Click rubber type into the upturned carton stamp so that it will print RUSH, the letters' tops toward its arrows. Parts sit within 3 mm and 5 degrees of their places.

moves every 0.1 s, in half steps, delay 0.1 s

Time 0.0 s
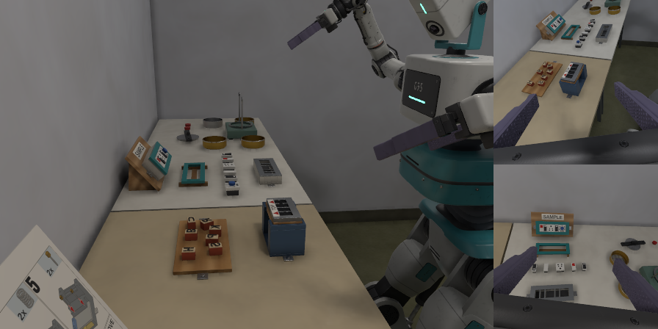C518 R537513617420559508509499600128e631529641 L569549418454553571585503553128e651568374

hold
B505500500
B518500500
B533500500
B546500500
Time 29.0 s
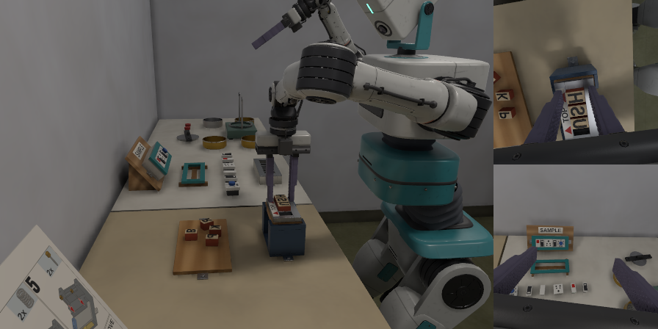C518 R507513617420559508509498600128e601529641 L522603488500600500599500510043e532517416

L480454503502496501500
L449446503503488502500
L415450506508478503500
L392476507509468504500
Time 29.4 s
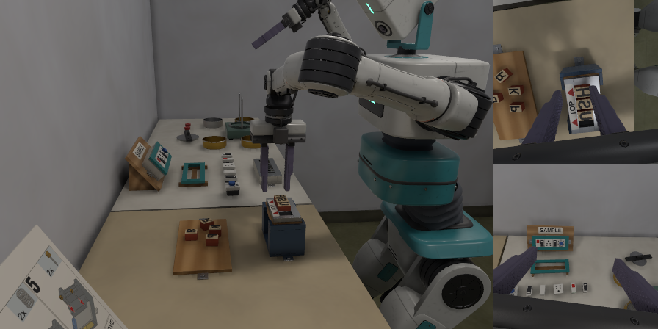C518 R507513617420559508509499600128e601529641 L517595488499600501599501514046e533514415

L381508509511462505500
L383538510513458506500e484526523
L391560508513460506500e481536526
L409574507511466505500
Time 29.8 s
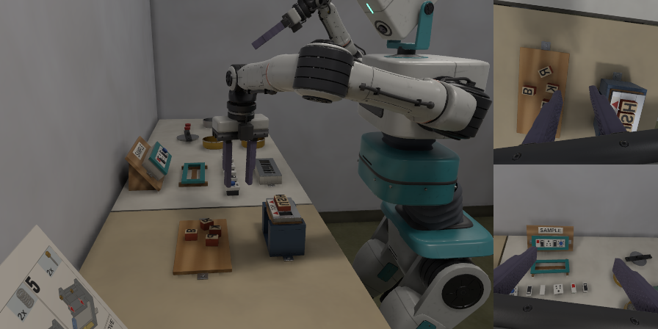C518 R507513617420559508509498600128e601529641 L495594490496600508593501537046e531518419

L428578505509474504500
L450568504507484505500
L469554502502492504500
L486534502
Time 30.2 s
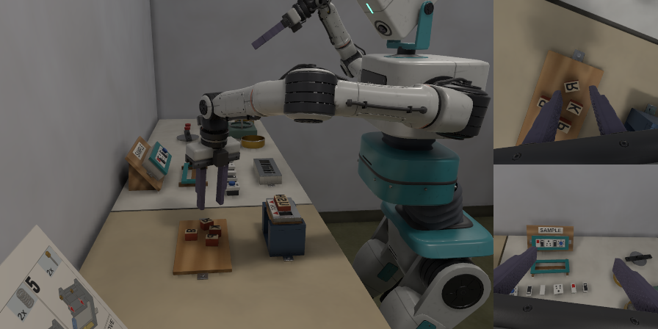C518 R507513617420559508509498600128e601529641 L476610491491599514581500558046e527528424

L494518501
hold
hold
L502502501
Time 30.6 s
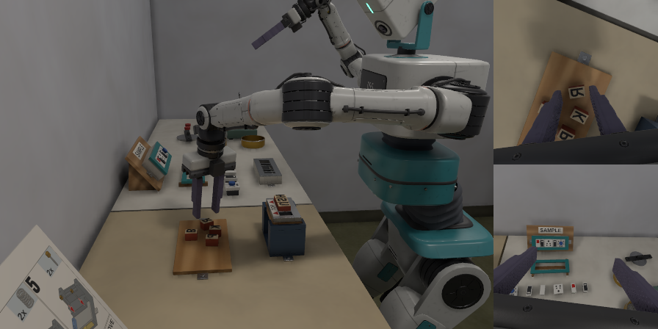C518 R507513617420559508509498600128e601529641 L474615491490599514581500559046e527531425

hold
hold
hold
L500516500
L502530501
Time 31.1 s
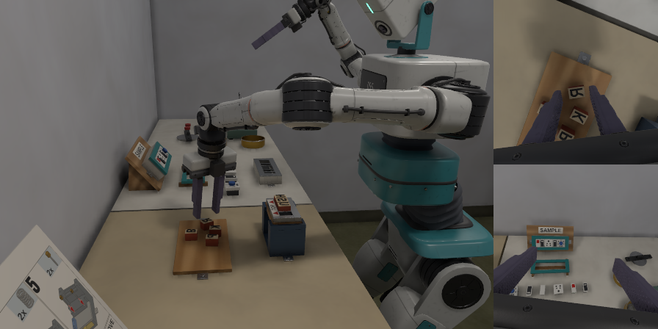C518 R507513617420559508509499600128e601529641 L474615491489599514581501559046e527531425

L500532503
L499524502503498500468
L500514500
L498504499500500500500
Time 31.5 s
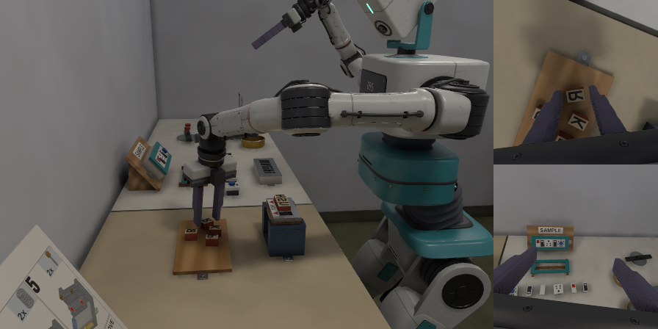C518 R507513617420559508509499600128e601529641 L474621492490599514581500559046e526534426

L500500500
hold
hold
L500496500
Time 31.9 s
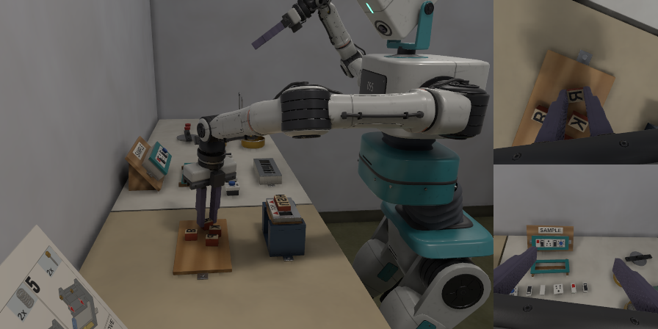C518 R507513617420559508509498600128e601529641 L474622492490598514580500559026e526535426

L503476500
L504452498500498500500
L511442495500482497500
L519442491500464493500
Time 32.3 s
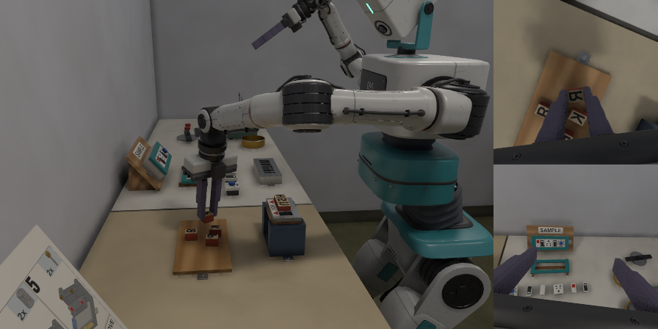C518 R507513617420559508509499600128e601529641 L475615491489598514579500561026e527532425

L526444487498444489500
L534444483496428488500
L542450483495420489500e513450492
L543458481497418490500e513452492
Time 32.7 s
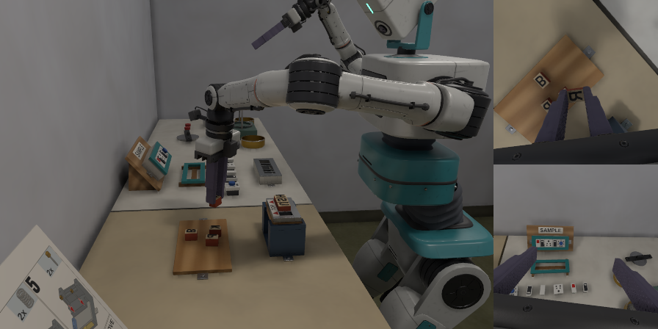C518 R507513617420559508509499600128e601529641 L480604489491599509550496586026e528523422

L544466480497418490500e513458492
L544472480496418492500
L546476481495416494500
L547478479493416495500
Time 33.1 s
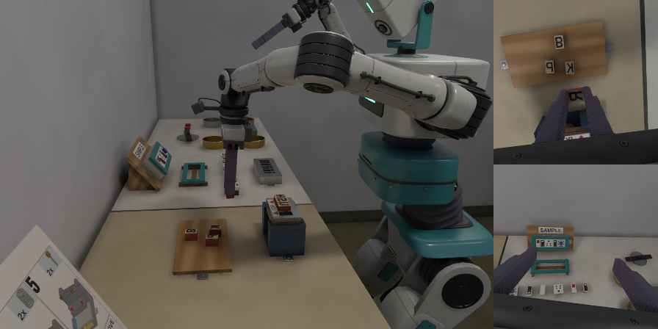C518 R507513617420559508509499600128e601530641 L491595484494600501482498598026e532513420

L548482478492416497500
L549486479492416497500
L551490477493418500500e518464498
L553492477492418501500
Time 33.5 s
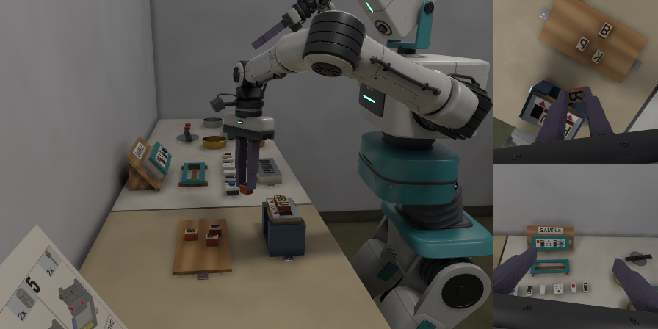C518 R507513617420559508509499600128e601530641 L501592479497600493427503569026e535506419

L557496475490418503500
L559500473489420505500
L560506474491428506500
L557510475492440504500
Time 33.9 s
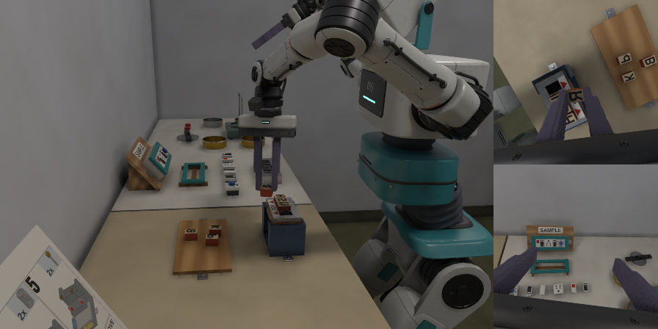C518 R507513617420559508509498600128e601529641 L514591473500599486401502515026e539498418

L549514479496460502500
L539516483497480500500e514482498
L521514491e509484504
L507508497e504492505
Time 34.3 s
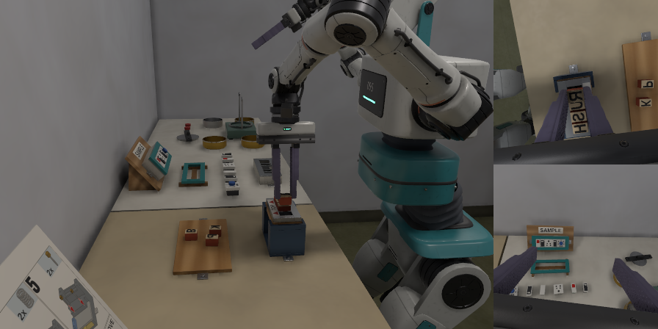C518 R507513617420559508509498600128e601529641 L524594469502598483401500490026e543494417

L500504500500500500500
hold
hold
L497514500e496498509
L496526502e494496518
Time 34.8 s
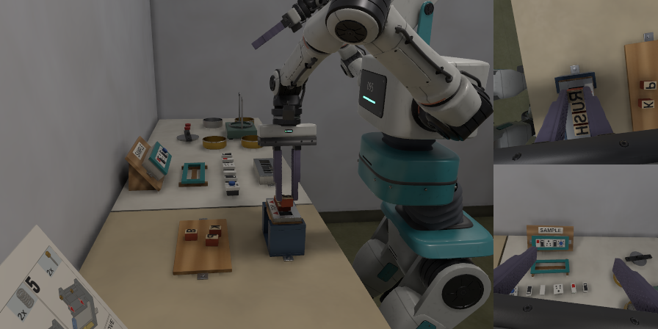C518 R507513617420559508509499600128e601529641 L524595469502598483401500490026e543493418

L498526503e496496519
L499520502e498496516
L500518500e498494513
L501520498e498496513
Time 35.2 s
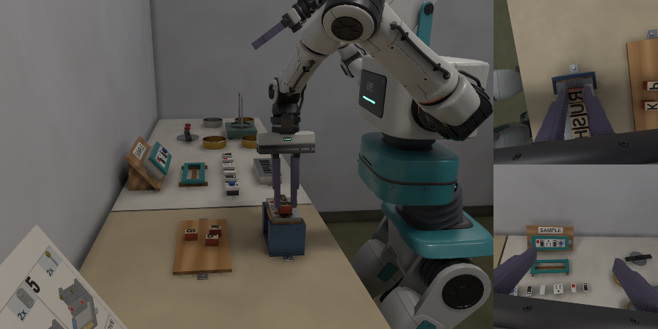C518 R507513617420559508509498600128e602529641 L524600469502598483401500490028e542492422

L500520500e495498514
L500516500e496498512
L498518499e496500512
L498522499e495504511
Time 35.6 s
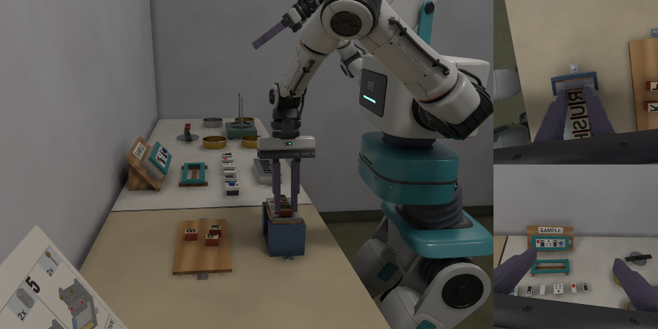C518 R507513617420559508509499600128e601529641 L524603469502598483401500490029e542491424

L498524499
hold
hold
L498514499500500500510
L498504499500500500514
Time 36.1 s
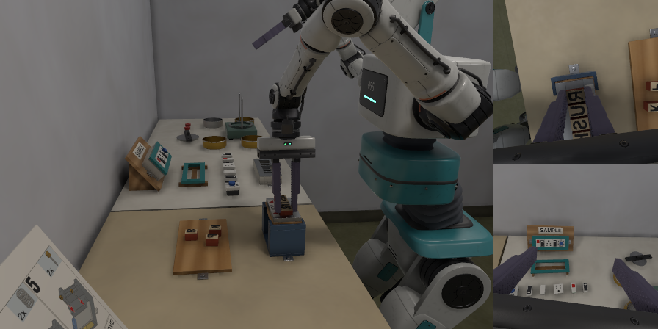C518 R507513617420559508509499600128e601530641 L524603469502598482401500490029e542491425

hold
L500502500
hold
hold
hold
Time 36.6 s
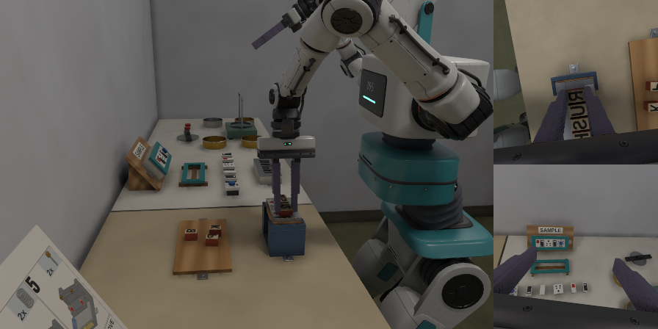C518 R507513617420559508509498600128e601529641 L524603469502598483401500490029e543490425

hold
hold
L498496499
L499476494502498501500
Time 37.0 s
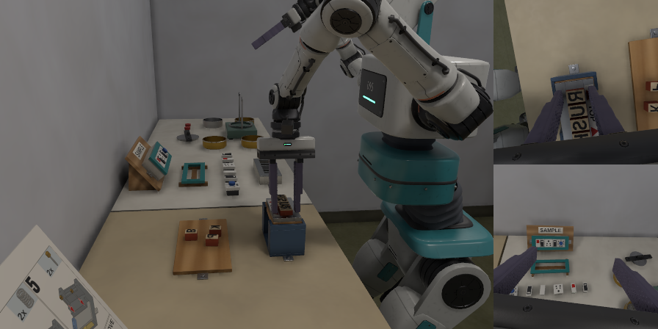C518 R507513617420559508509498600128e601529641 L524603469502598482401500490043e542490425

L498454489506496502500
L498438472519490508500
L500432456532484513500
L501440444541480515500e614510350
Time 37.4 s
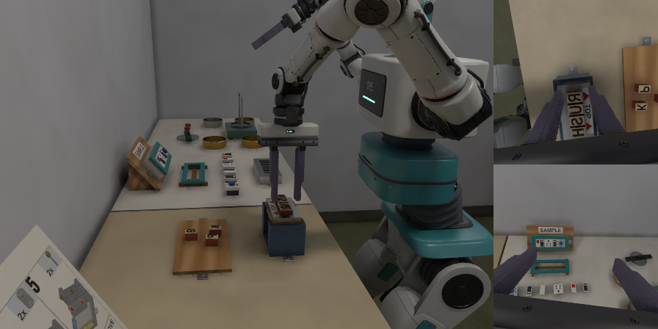C518 R507513617420559508509499600128e601529641 L523592465498600493401497484043e549487415

L500452441546478515500e625544351
L499460443544478514500e624582360
L498468444539480511500e612612383
L498474444534482507500e598636407
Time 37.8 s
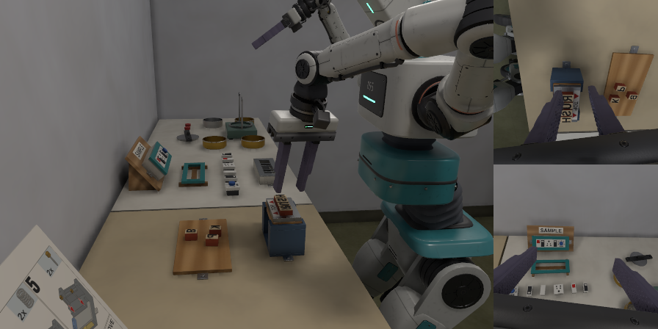C518 R507513617420559508509499600128e601530641 L523582454487597521405494469043e576497382

L497476446531486505500e580652432
L497482446525488503500
L498490454516492502500
L499496474
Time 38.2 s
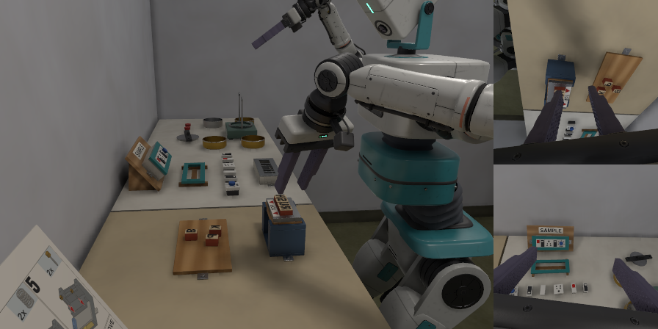C518 R507513617420559508509499600128e601529641 L523577441478587544410500457043e594528366

L499500492500498500500
hold
hold
hold
R496514478500496500462
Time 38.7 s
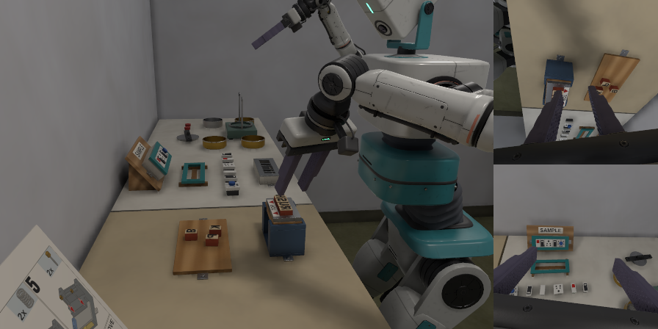C518 R507513617420559508509499600128e601529641 L523576439478586545410500456043e597535366

R489528453500490503500
R485542428499482504500
R485552411498476506500
R487558400500470507500e451574492
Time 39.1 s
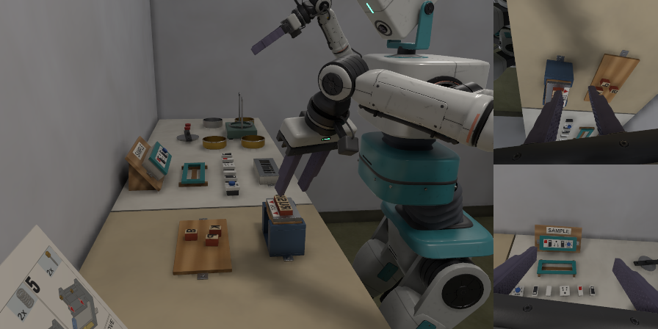C518 R505518608418558502501499600128e597535641 L523576439478586545410500456043e597534366

R491558398500466507500e455582488
R495558396497464508500e453590479
R498558396496460509500e464594472
R500556397496458509500e474592467
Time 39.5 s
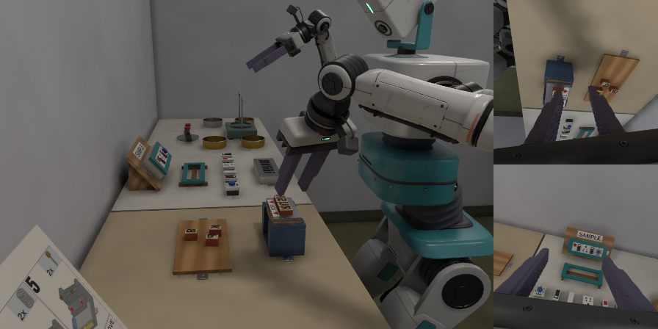C518 R503531585417552481477499597090e587552638 L523576439478586545410500456043e597534366

R503554399496458509500
R506556399494456508500
R509556401494456508500
R512554400491456509500
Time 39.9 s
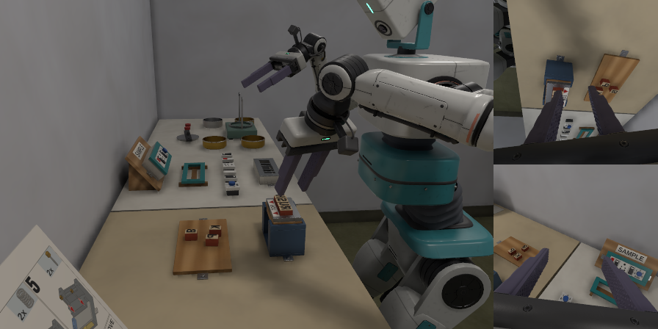C518 R503543563424546454448499585090e583572630 L523576439478586545410500456043e597534366

R515552400491454509500
R515554400491454506500
R517554400491454506500
R521554402491456506500
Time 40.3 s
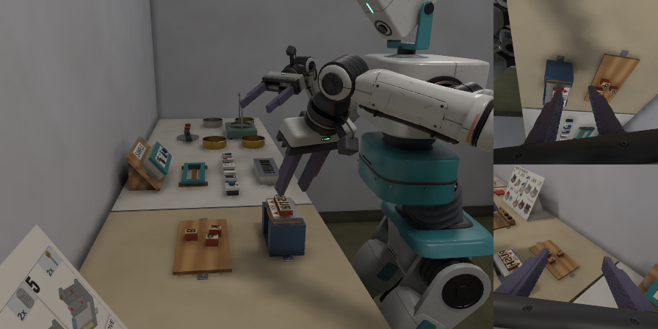C518 R506554543439539431425499566090e583587621 L523576439478586545410500456043e597534366

R522554403489456505500e487546446 L500500503498500499494
R523554401490458503500e481544440 L501502520494504498500
R525554400490460503500 L501506540487508498500e459426513
R528556402490460503500 L502512560473514496500e418394533
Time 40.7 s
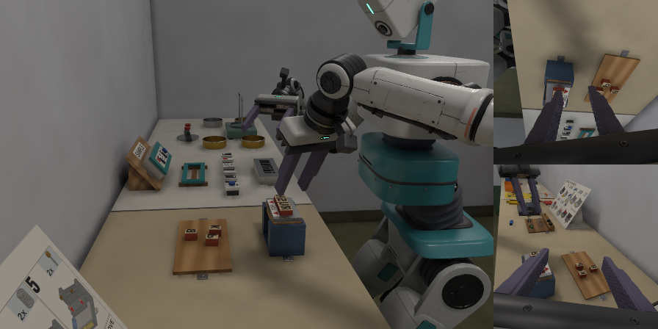C518 R511567518468530410406500534090e580597609 L523577441479588543410500457043e595530366

R530558403492462501500 L503522576464522492500e378380561
R528560405493466500500 L501532584458530487500e348392593
R528562405493470500500 L503542583456532486500e341428617
R528560412494474501500 L505550572463528486500e367460619
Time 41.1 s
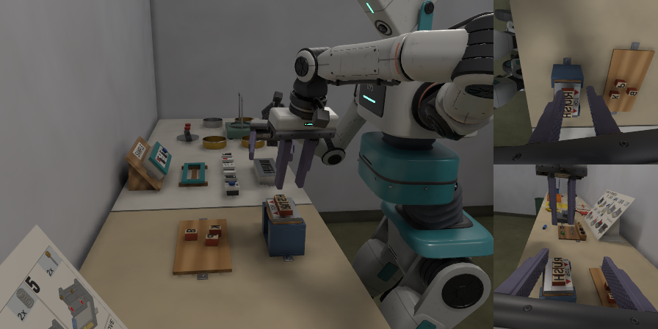C518 R516578499492523403400500508090e576603595 L523580454488596525405496469037e570506379

R526558423497480500500 L502552556474520489500
R519552442498490499500 L500548532485512494500
R511542461500496500500 L500542514
R507526480 L499528504
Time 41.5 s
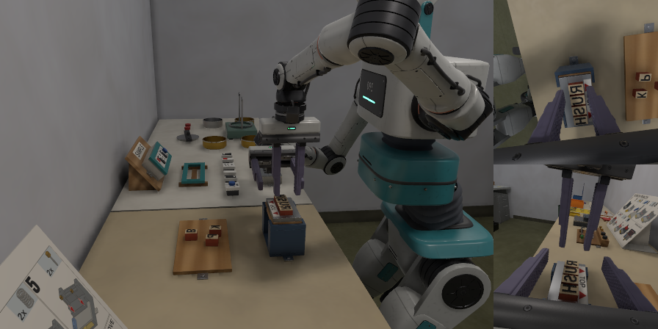C518 R522592479510519402401500490090e574607583 L524592469500600500401500489037e547500402

R502512494 L498514499
R499506502 L498504499500500500500
hold
L500500500
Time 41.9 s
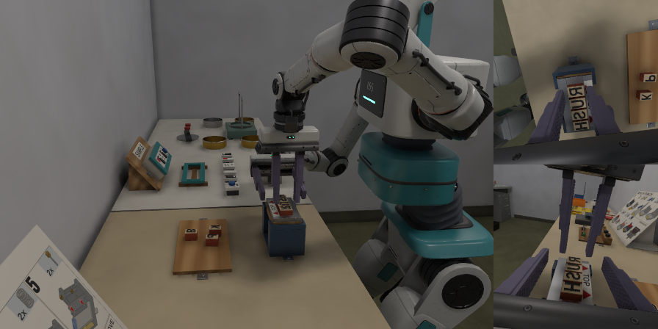C518 R523596477511519402401500489090e575608582 L524596469500600500401500489037e546502403

hold
hold
R502520494500500500496 L500508500
R502538487500500500493 L500518500
R503542485 L500524500e494498508
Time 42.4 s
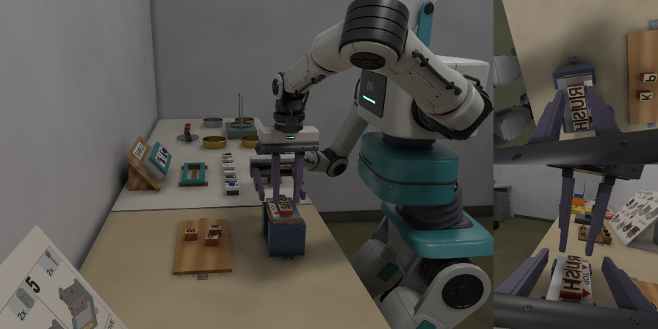C518 R523598476510519402401500489090e576608582 L524597469500600500401500489037e545502403

R502536487 L500526500e497488515
R500526493 L500520500e498488513
R501516498 L500514500e499492509
R500508500 L500508500
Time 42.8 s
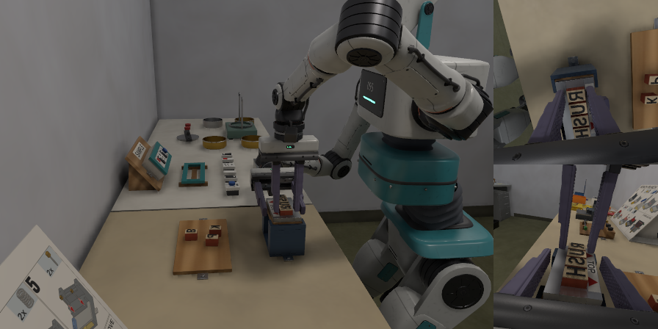C518 R523605474511519402401500489083e578609580 L524602469500600500401500490037e544501406

hold
hold
R500500500500500500467 L500500500500500500477
hold
hold
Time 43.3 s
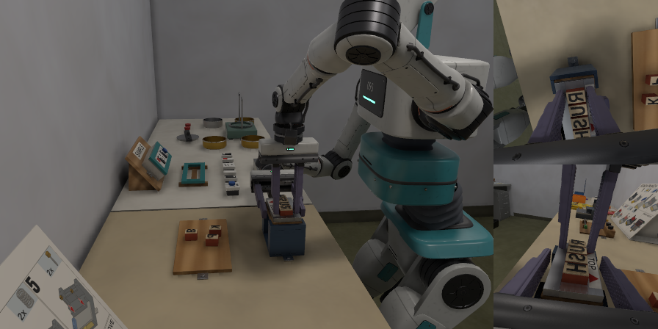C518 R523607474510519402401500489083e578609579 L524603470500600500401500490037e544501406

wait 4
R499502502
R499504502
R499506502
R499508502
hold
hold
R499512502
R499514502
R499518502
R499520502
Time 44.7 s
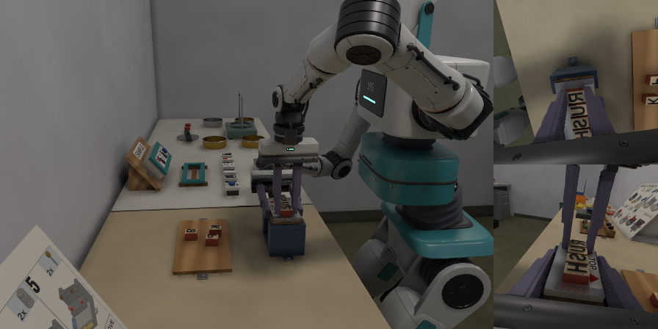C518 R524607474510519402401500489070e578609580 L524603470500600500401500490029e544501406

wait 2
R499526502
R499532502
R499536502
R499538502 L500498500
L500496500
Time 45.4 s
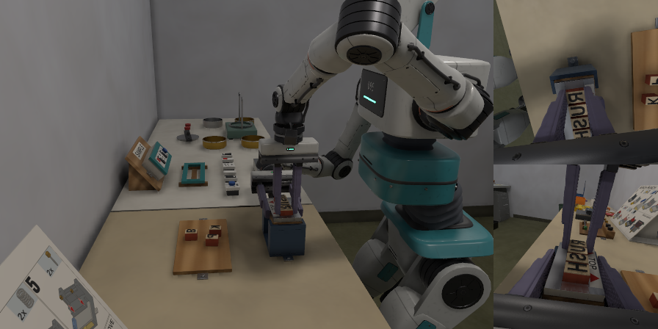C518 R524607474510518402401499489070e579609579 L524603470500600500401500490029e544501406

L500492500
L498492499
R499538502 L498494499
L500492500
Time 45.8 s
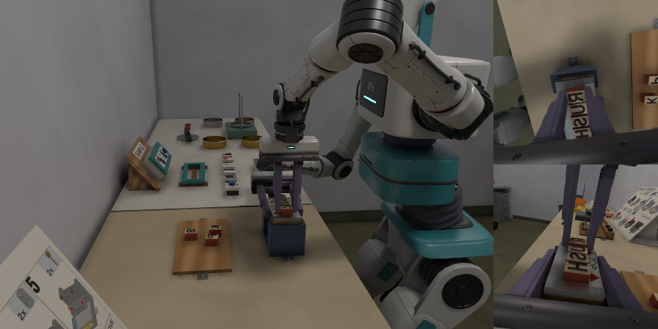C518 R524607474510517402401499490070e579610579 L524602470500600500401500489029e545500406

L500492500
hold
hold
hold
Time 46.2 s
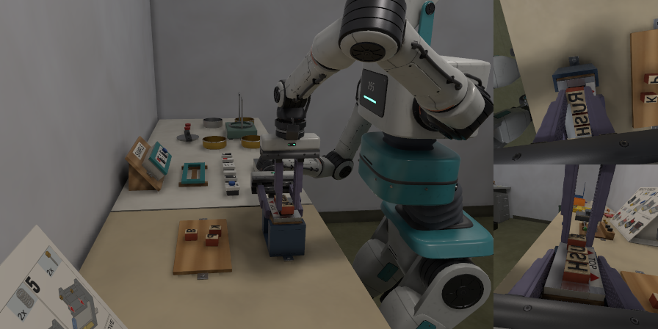C518 R524607474510517402401499490070e579610579 L524601470500600500401500490029e545500406

hold
hold
L496502499
L494502498
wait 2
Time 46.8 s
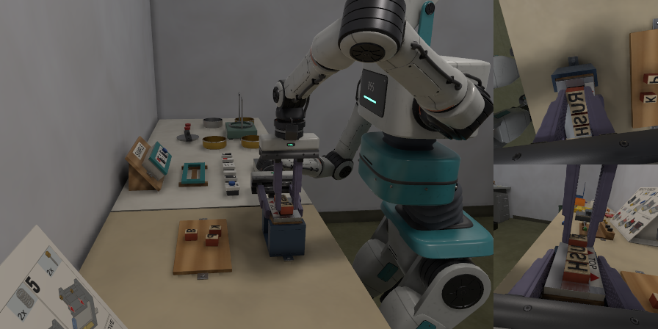C518 R524607474510517402401499490070e579610579 L524601470500600500401500490029e545500406

hold
L486480495
L473460490500504500500
L457462484500518500500
L445474481500538500500
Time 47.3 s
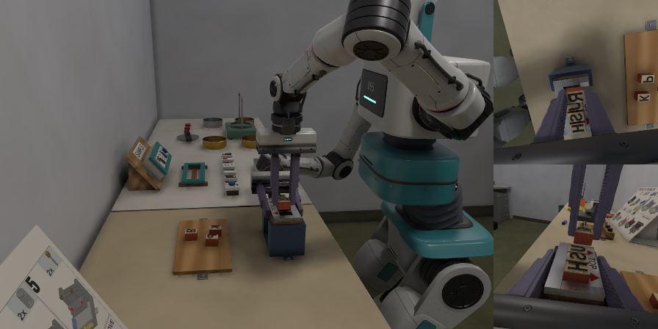C518 R524607474510517402401499490070e579610579 L521596469500600500400500491029e547499404

L435488478500554500500
L429500476500564500500
L431508476500570500500
L437514478500572500500
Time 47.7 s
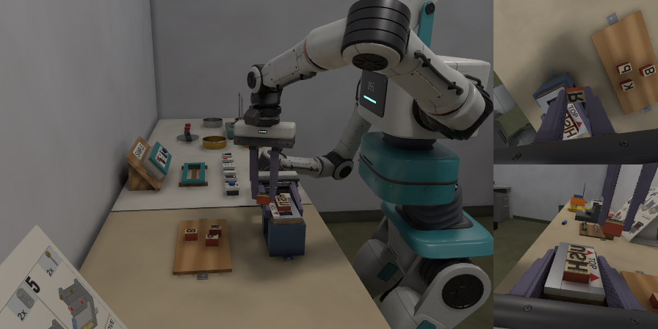C518 R524607474510517402401499490070e579610579 L508592464500600500404500528029e545503402

L441518480499572502500e484524506
L442524481499572502500e483524507
L444528482502572501500e483528507
L447534482502572501500
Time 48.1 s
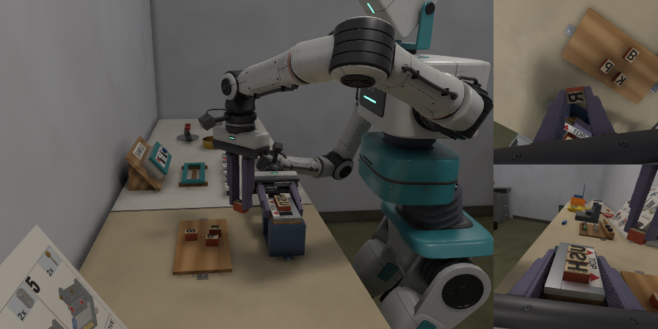C518 R524607474510517402401499490070e579610579 L497595460500600500427501569029e541510404

L448540483500572500500
L453548484500570500500
L456556486500568503500
L460564487500562503500
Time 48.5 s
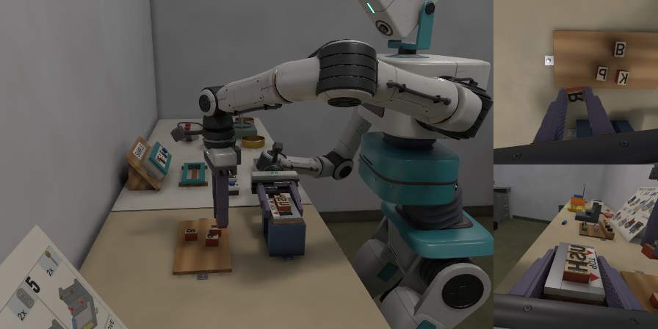C518 R524607474510517402401499490070e579610579 L485604456501600500479501598029e537518406

L471566489500546500500
L480562493500530500500
L488550496500516500500
L494538498
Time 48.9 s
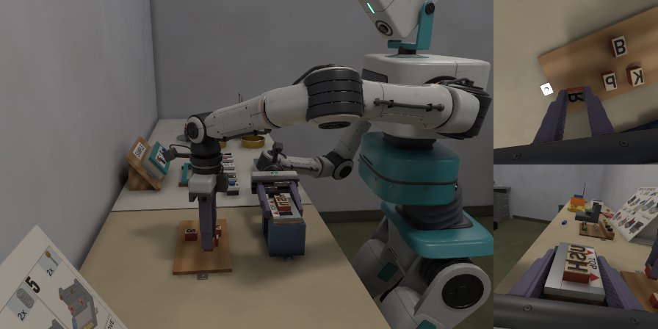C518 R524607474510517402401499490070e579610579 L479617454500600500515500599029e533527409

L498522499
L498508499502500501510
L498502499502500501508
hold
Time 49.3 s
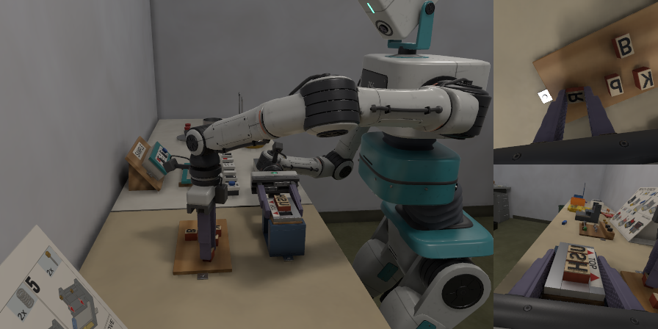C518 R524607474510517402401499490070e579610579 L479622454500600500518500598029e533530409

hold
hold
hold
L497502500
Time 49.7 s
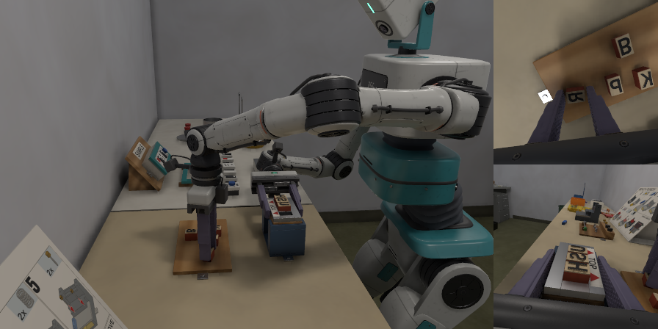C518 R524607474510517402401499490070e579610579 L479622454500600500518500598037e533529409

L497492500
L497478500498498499500
L500462500498492499500
L505448503500484500500
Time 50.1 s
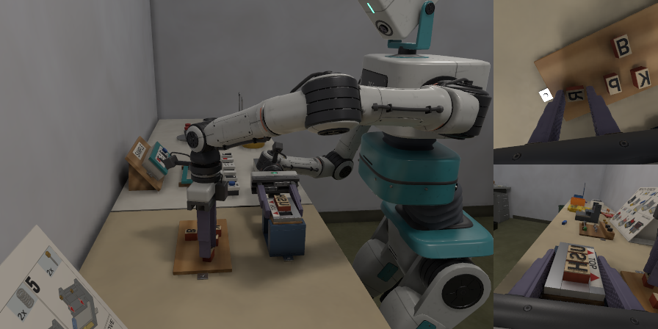C518 R524607474510517402401499490070e579610579 L478620454500600500517500599037e533528409

L513436506501466498500e513456492
L525432510501448498500
L534436517500436500500
L542446520498430499500
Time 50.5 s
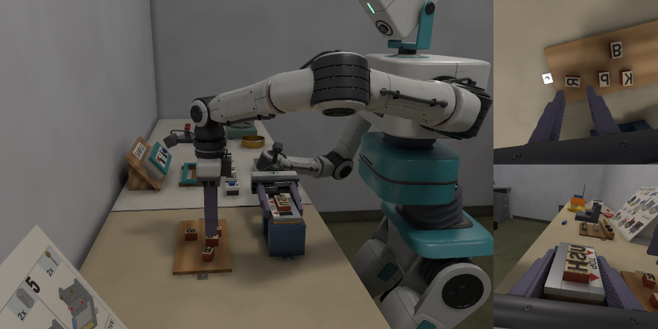C518 R524607474510517402401499490070e579610579 L482606456499600500492500600037e536519407

L544456521500428497500
L547462524501428498500
L550470526501428498500e518460498
L552476527501428498500
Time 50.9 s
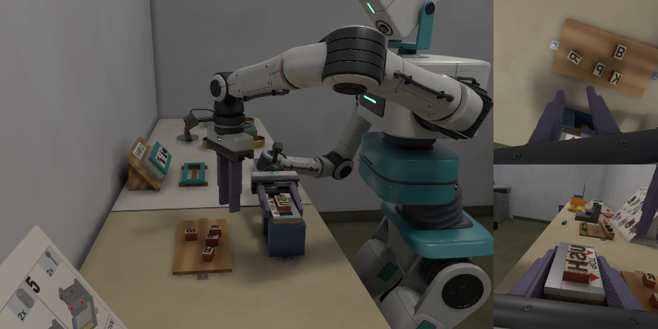C518 R524607474510517402401499490070e579610579 L492595460499600500442500582037e540511405

L555480527500428497500
L558484529501428498500
L563492532501428498500
L567498533501430498500
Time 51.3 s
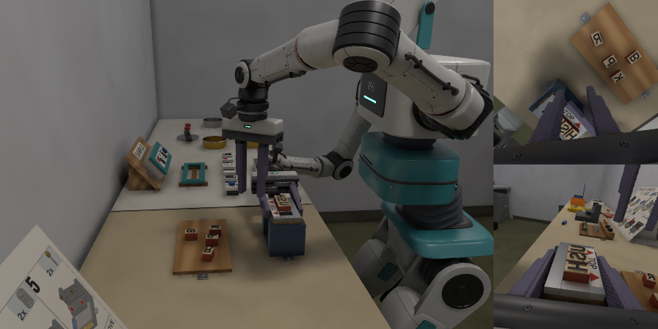C518 R524607474510517402401499490070e579610579 L505590467499600500408499540037e544503405

L564508531500440497500
L558520529500450497500
L543530523501468498500e498486520
L525534513501486498500
